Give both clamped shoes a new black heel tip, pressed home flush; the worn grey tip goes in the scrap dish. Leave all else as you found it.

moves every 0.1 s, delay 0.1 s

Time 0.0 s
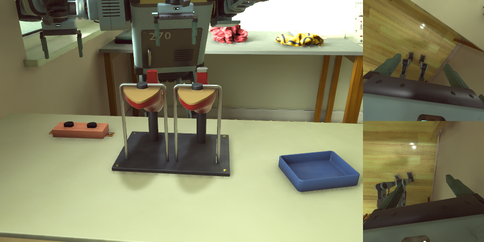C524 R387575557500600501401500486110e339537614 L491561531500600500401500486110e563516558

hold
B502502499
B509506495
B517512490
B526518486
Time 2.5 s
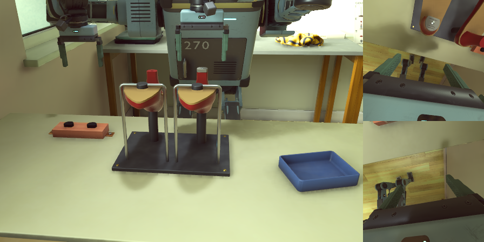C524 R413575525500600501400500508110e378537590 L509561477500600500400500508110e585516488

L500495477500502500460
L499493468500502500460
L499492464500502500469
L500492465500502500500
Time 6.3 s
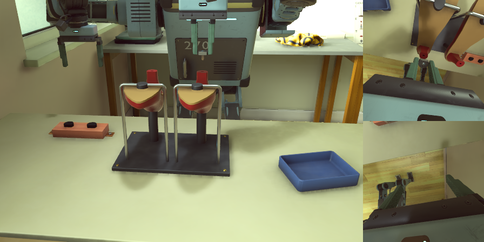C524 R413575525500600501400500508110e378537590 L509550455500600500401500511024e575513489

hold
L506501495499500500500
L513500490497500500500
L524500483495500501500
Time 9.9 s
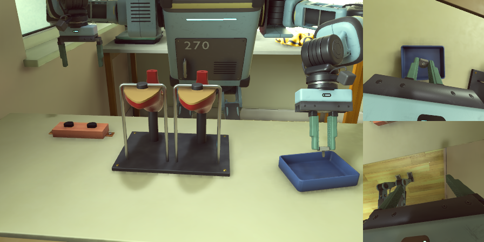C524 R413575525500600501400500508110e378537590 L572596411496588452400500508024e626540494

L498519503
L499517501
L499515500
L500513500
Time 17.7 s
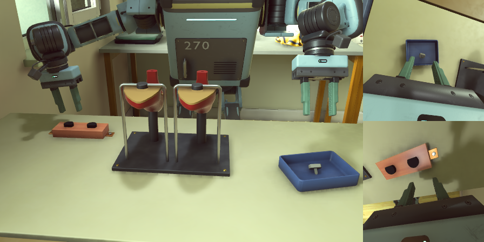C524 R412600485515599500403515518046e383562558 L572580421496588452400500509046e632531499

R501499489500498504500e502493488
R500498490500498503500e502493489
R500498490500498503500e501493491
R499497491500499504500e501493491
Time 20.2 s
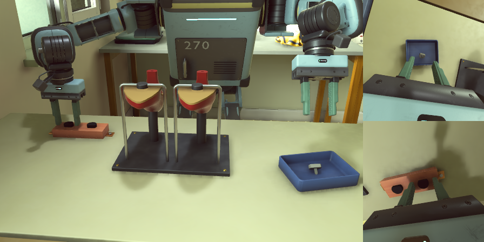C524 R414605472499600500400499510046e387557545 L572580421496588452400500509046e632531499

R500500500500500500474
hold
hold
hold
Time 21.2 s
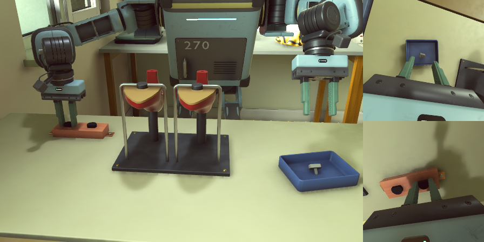C524 R414605472499600500400499510026e387557544 L572580421496588452400500509046e632531499

R501477500
R502470500
R510463498500500499500
R519456495e505485484
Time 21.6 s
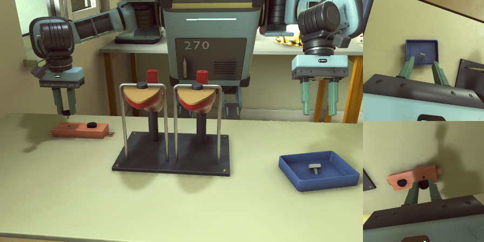C524 R414594472499600500400500510026e387555543 L572580421496588452400500509046e632531499

R526454494e506474480
R529454494500501500500e507468480
R529455494e510467479
R530455493500501499500e511464481
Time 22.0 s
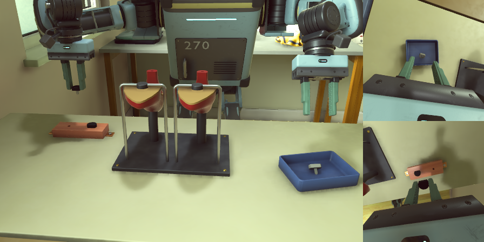C524 R426574469500600500401500510026e389545535 L572579421496588452400500509046e632531499

R532457493e515463479
R536459492e518461480 Le500500500
R540464491500500499500e521460482
R544471490e525460482
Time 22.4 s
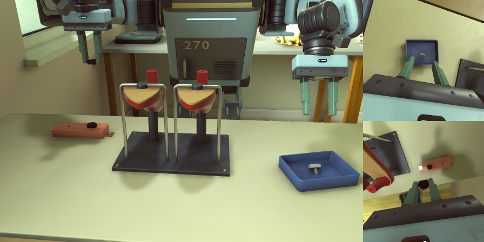C524 R440555466500600500401500511026e396529526 L572579421495588452400500509046e632531499

R548481489e529470479
R552488488e532482476
R549497489e531492477
R544499490500500499500e530495479
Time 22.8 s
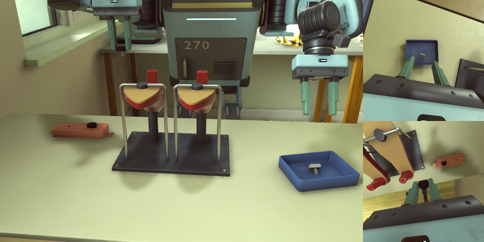C524 R461548461500600500401500511026e408516517 L572580421496588452400500509046e632531499

R535501492e524495485
R525503495e517497490
R514506497e509501494
R507509498e504504496
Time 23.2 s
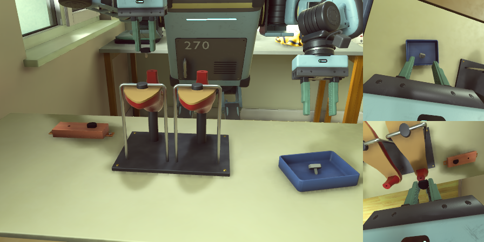C524 R475549458501600500401500511026e419514510 L572580421496588452400500509046e632531499

Re501504498
hold
R500500501
hold
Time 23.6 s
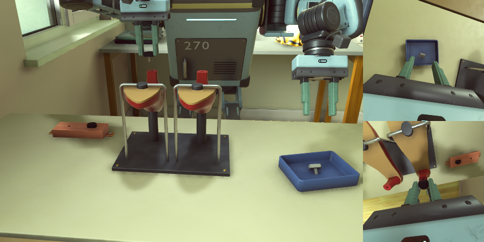C524 R476551458501600500401501511026e420515509 L572580421496588452400500509046e632532499

hold
hold
R501505501500499500500
R502510503500498500500
R503512504500498500500
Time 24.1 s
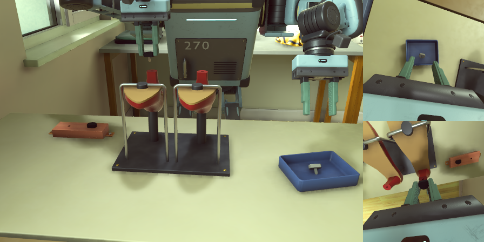C524 R476552458501600500401501511026e419515509 L572580421495588452400500509046e632532499

R502512504500498500500
R501511502
R500508500
R500507500
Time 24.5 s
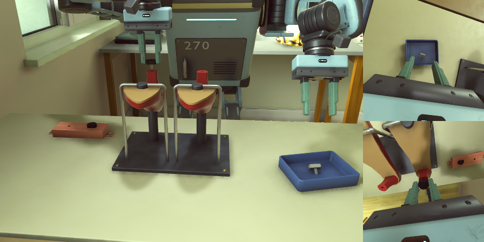C524 R477557460501600500400501508026e418518509 L572580421495588452400500509046e632532499

R500507500
hold
R500503500
hold
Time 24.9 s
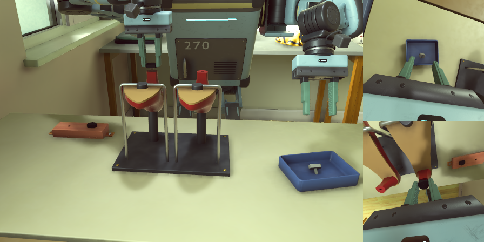C524 R477559460501600500400501508026e418519509 L572580421496588452400500509046e632532499

hold
R500503500500500500490
hold
R500505500
R500508500
R500512500
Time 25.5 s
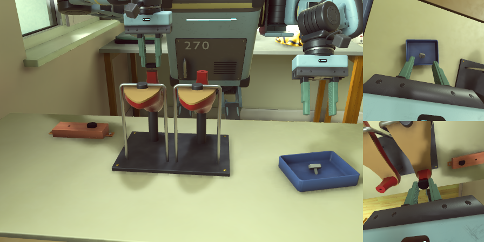C524 R477559460501600499400501508026e418519509 L572580421496588452400500509046e632532499

R500513500
R500515500
R500518500
R500516500
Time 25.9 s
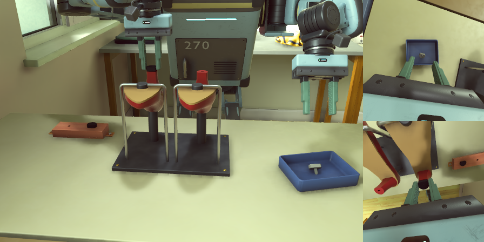C524 R477561460501600499400501508026e417521509 L572579421495588452400500509046e632532499

R499517500
hold
hold
R499512500
R499507500
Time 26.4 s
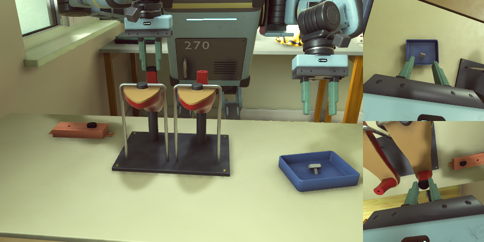C524 R477561460501600498400501508026e417521509 L572579422495588452400500509046e632532499

R499503500
R499499500e501496500
R499498500
hold
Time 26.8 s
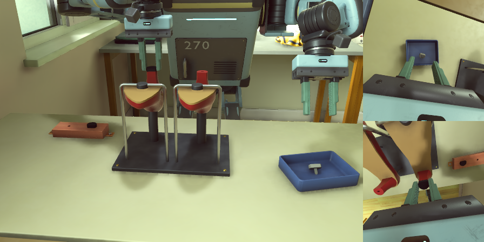C524 R477561460501600500400501508026e418520509 L572579421495588452400500509046e632531499

hold
hold
R499498500500500500520
hold
hold
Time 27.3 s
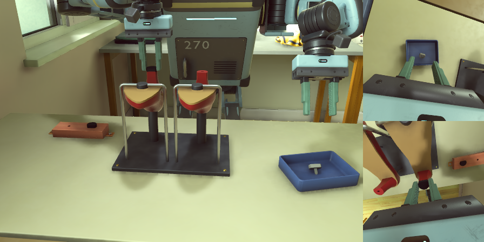C524 R477561460501600500400501508030e417520509 L572580421495588452400500509046e632531499

hold
hold
hold
R500492500
R499485500
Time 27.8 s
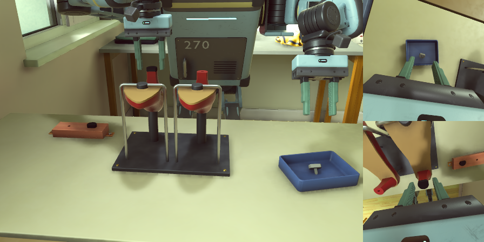C524 R477561460501600500400501508046e417520509 L572580421496588452400500509046e632531499

R489483503
R476487506501500501500
R462492508
R452498510500501500500e468502524
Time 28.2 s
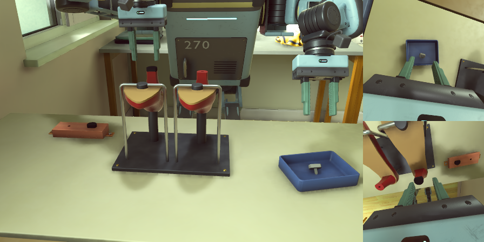C524 R472554461500600500400500508046e415517511 L572580421495588452400500509046e632531499

R449507512500501500500e466506527
R451515512e468512527
R456527510501501501500e472517525
R462536508e477517522
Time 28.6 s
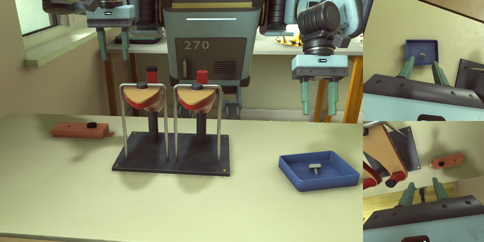C524 R451557466500600500400500509046e401520523 L572579421495588452400500509046e632531499

R471543506
R477547505
R481549505
R483547504
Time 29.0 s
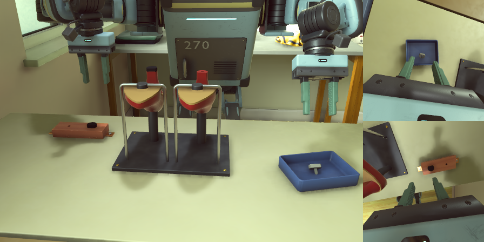C524 R437575469500600501400500510046e392529531 L572580421495588452400500509046e632531499

R486541503
R490535502
R496526501e498506503
R499519501
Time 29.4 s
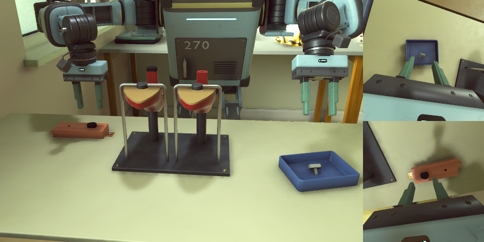C524 R431593470500600501400500510046e389537535 L572580421495588452400500509046e632531499

R500509500
hold
hold
hold
hold
